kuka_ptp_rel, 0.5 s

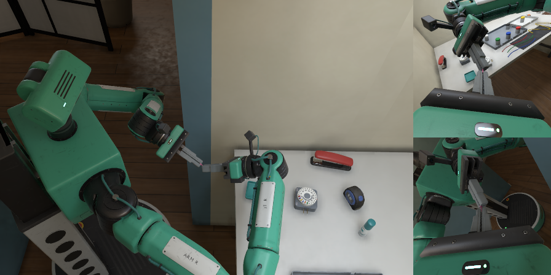R joints 83 71 -81 115 -22 92 -41, 364 -245 221, -65 67 -36, 68 30 -67, 1. L joints 55 -3 -66 132 -156 85 18, 353 -211 222, 41 -81 -41, -89 -26 -36, 1. Torso joints 533. Camera 32 -734 1214, 33 48 -82, 82 -57 -1

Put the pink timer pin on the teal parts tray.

R: PTP_REL {A1 -0.30, A2 0.56, A3 0.13, A4 -1.16, A5 -0.11, A6 1.54, A7 -0.79}
R: GRIP(0.0)
L: PTP_REL {A1 -0.04, A2 0.43, A3 0.25, A4 0.91, A5 0.34, A6 0.53, A7 0.15}
L: GRIP(14.4)
